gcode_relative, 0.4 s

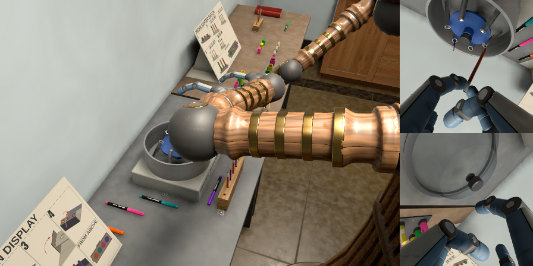R 457 -582 953, 65 -29 -71, 64 -29 71, 47, tips 0 31 133, 34 0 179, 0 97 179, -34 0 179. L 583 -239 1098, 76 -18 -62, -50 45 -74, 47, tips 0 -30 133, 12 0 179, 0 -97 179, -11 1 179. Base. Camera 454 676 1829, 9 -75 -65, -99 -14 2

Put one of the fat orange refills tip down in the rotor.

T1 G91 G1 X0.0 Y0.0 Z0.0 A0.0 B0.0 C0.0 S47.4
T2 G91 G1 X54.9 Y-40.1 Z-15.8 A1.7 B-4.8 C-0.2 S46.9
